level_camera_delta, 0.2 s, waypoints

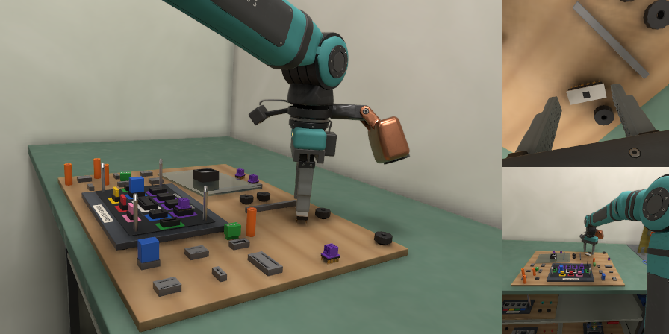R 97 206 663, -1 100 0, 6 0 100, 58. Camera 256, 1 23 97, 100 -5 0

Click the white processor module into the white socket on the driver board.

R501502501500500500500
